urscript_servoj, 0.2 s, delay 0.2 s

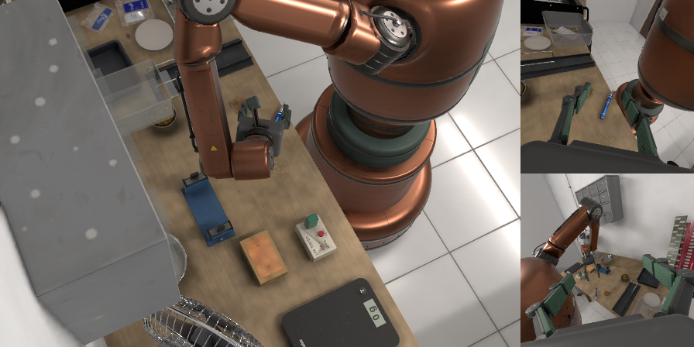R joints 50 53 -1 118 -59 68 -25, 424 -71 482, 3 97 -23, 100 -3 4, 138. L joints 123 44 145 126 -116 -82 -15, 269 311 144, 12 -78 -61, -99 -17 2, 72. Torso joints 309. Camera 96 1083 1514, 9 -41 -91, -95 -32 5
servoj([0.8717, 0.9323, -0.0129, 2.0536, -1.0367, 1.1949, -0.4351]) # right
rq_move(0) # right
servoj([2.1537, 0.7742, 2.5366, 2.1932, -2.0327, -1.4298, -0.2587]) # left
rq_move(122) # left
set_torso([0.309])

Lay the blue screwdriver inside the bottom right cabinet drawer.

servoj([0.8752, 0.9327, -0.0120, 2.0536, -1.0352, 1.1947, -0.4328]) # right
servoj([1.9229, 0.5554, 2.5630, 2.1509, -1.9501, -1.5777, -0.4832]) # left
set_torso([0.308])
